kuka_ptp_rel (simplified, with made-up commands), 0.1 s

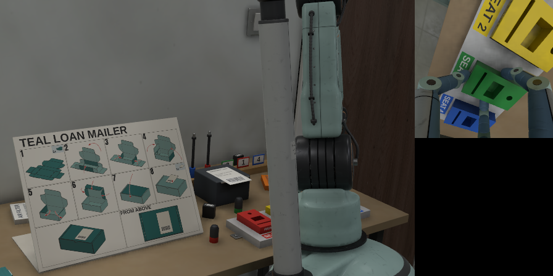R joints 60 16 142 30 19 -75, 123 -265 35, 1 -1 -100, 97 -23 1, 58, tips 0 -34 146, 34 20 147, -33 19 147. Torso joints 205. Base. Camera -690 1094 702, 64 -71 -30, -73 -68 5

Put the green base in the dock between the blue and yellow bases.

GRIP(61.1)
SET_thumb({thumb_x 0.0, thumb_y -2.7, thumb_z 0.6})
SET_index({index_x 3.8, index_y 2.1, index_z 0.5})
SET_middle({middle_x -3.7, middle_y 2.1, middle_z 0.5})
